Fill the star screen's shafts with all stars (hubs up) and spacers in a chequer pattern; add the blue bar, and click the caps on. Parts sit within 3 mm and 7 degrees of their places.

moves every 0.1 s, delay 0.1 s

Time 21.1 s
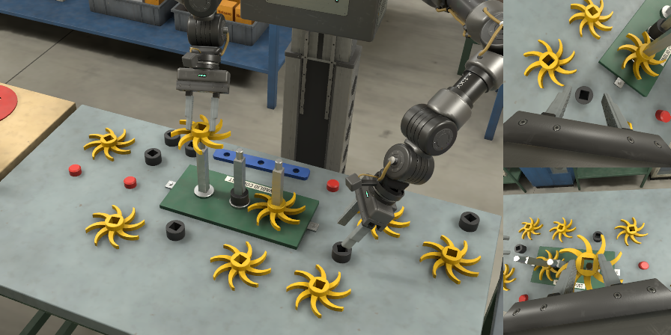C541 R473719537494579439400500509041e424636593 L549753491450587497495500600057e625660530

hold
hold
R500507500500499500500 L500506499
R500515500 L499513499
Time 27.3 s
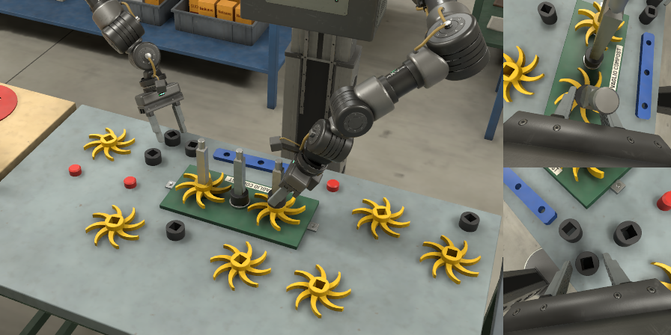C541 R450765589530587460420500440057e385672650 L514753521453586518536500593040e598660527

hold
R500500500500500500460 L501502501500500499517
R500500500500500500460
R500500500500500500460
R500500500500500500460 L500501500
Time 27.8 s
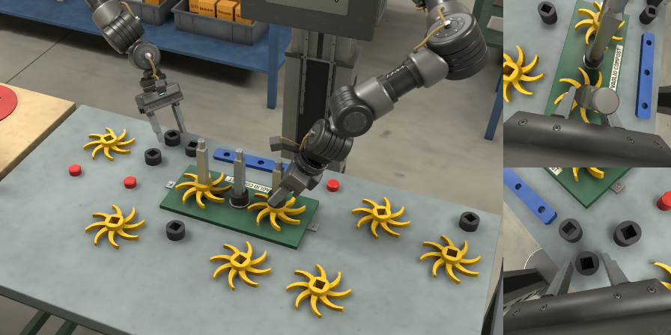C541 R450765589530587460420500440042e385672650 L514754522454587518536500593053e598660527

R500500500500500500490
R500500500500500500490
R500496500500500500490 L503497499
R500489500 L508493497
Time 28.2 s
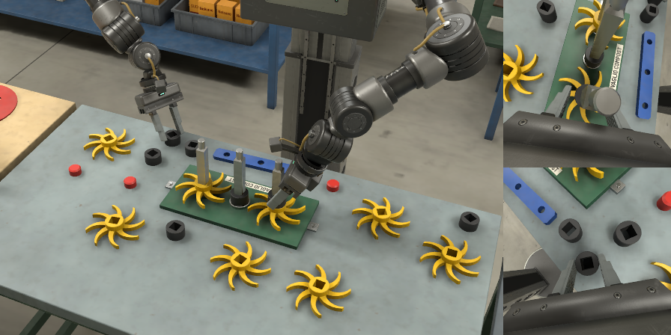C541 R450765589530586460420500440041e385672650 L514754521454587518536500593057e598660527

R502479496500499501500 L517485493
R506471489500496500500 L527478488500499501500
R511466479500493500500 L528478482500495501500
R515464469500491500500 L522486476501491501500
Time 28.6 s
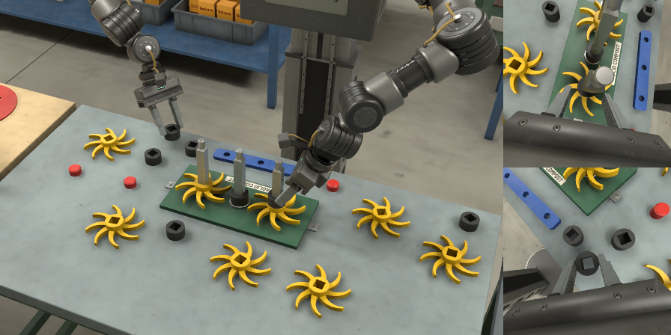C541 R451756587532586461422500437041e385666648 L522747518453587518535500594057e607655527

R517463463500490500500 L513496472501486502500
R517463461500489500500 L508502468501483502500
R517463462500489500500 L506504467500481502500
R518462462500489500500e516472464 L505504467500481502500
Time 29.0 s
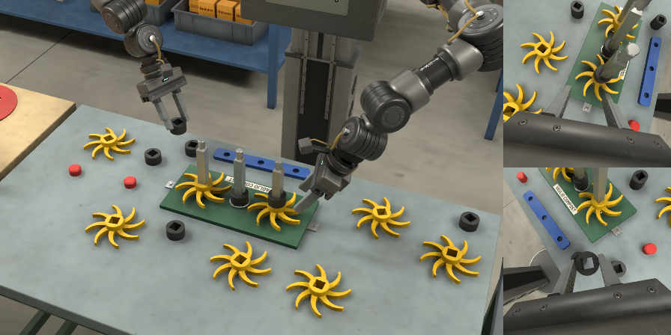C541 R457742572537586466432500427041e389657633 L527746507448585509516499599057e613657528

R518462462500489500500e518471465 L505503467500480503500
R517463462500489500500e520472467 L505503467500480503500
R517464462500489500500 L505504467499481503500
R517465461500489500500 L506505467499481502500
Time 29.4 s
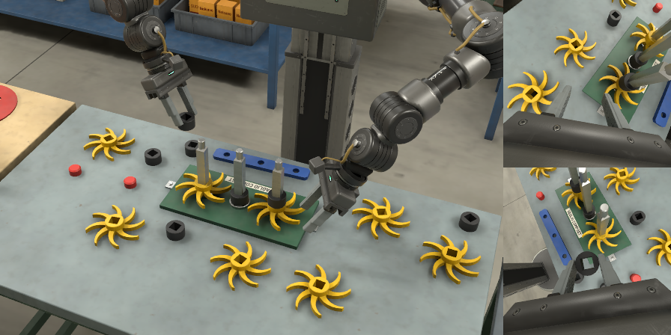C541 R464728559541587471442500418041e395648623 L529747495445584496492499600057e615660528

R517472461499489500500 L505504467499480502500
R517487463499489500500 L505503467499480502500
R514499470499491500500 L505504468499481503500
R510505479500494500500 L505504467498481503500
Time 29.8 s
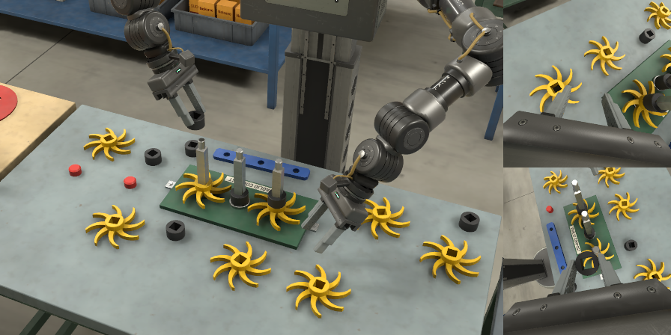C541 R472718543545587479457500410041e407641607 L532749480446582479463500593057e615666528

R505505488500497500500 L505505469498482502500
L504505473499484501500e490507499
L503505479499487501500e490505499
L502507486499491501500
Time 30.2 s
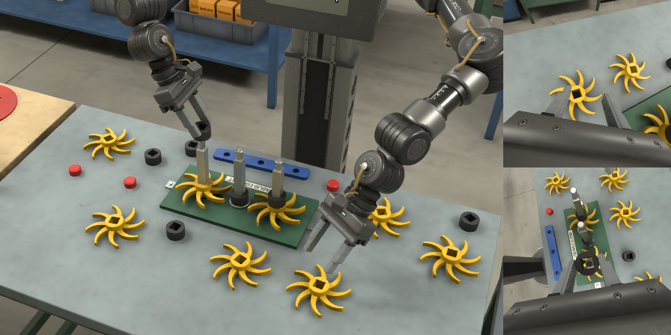C541 R474719538546587481461500408041e410642604 L533751469450580467444499583057e613668528

L501506493499495501500
L501503497
hold
hold
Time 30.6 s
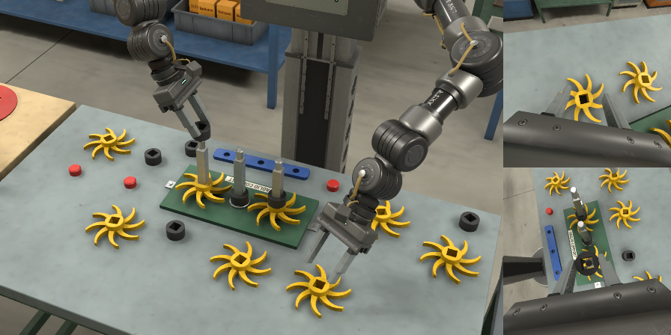C541 R474720538546587480461500408041e410642604 L534753465452579462437500578057e611670527

hold
hold
R499506500 L500506500
R499513500 L500513500
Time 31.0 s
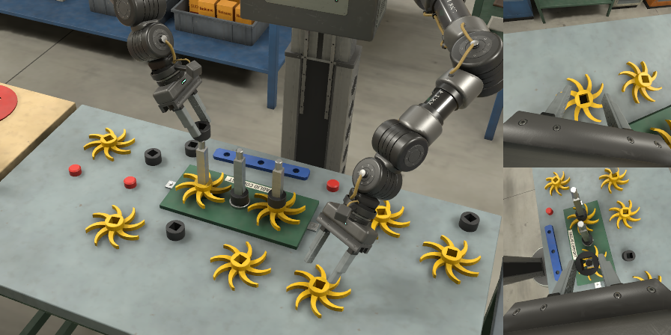C541 R474720538546587480461500408041e409642604 L534753465452579461437500578057e611671527

R499521500 L500523501
R500524500 L499527500
R500529500 L500524500
R500533500 L500515500
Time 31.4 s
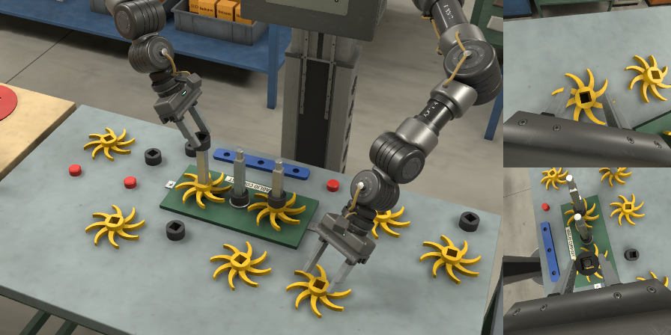C541 R473729538546587481461500408041e409648602 L534763465452579462437500578057e609677528

R500541500 L501507501
R500546500e502526493 L500502500
R500544500
R500535500
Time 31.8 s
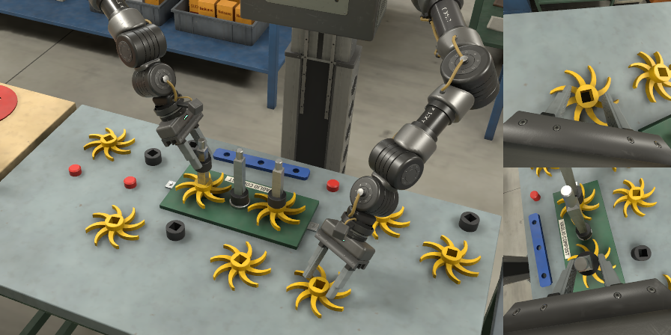C541 R473747538546587481461500408041e411659599 L534765465452579462437500578057e608678528

R499524500
R499515500
R500507500
hold
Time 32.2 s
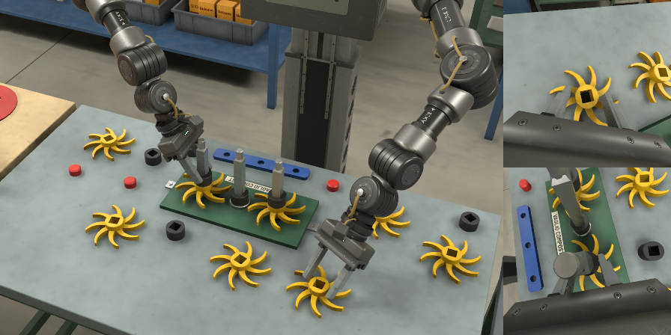C541 R473754538546587480461500408041e411663599 L534765466452579462437500578057e608678528

hold
R500501500500500500517 L500500500500500500460
L500500500500500500460
L500500500500500500460
hold
L500500500500500500460
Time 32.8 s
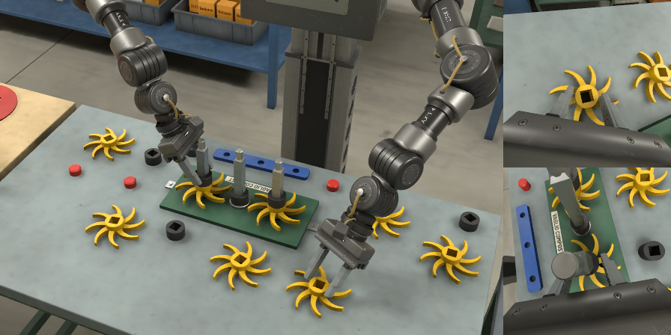C541 R473754538546587480461500408057e411664599 L534765466452579462437500578042e608678528

L500500500500500500490
R500498501 L500498500500500500490
R497493503500501500500 L499491501500500500490
R493488506500502501500 L498482503
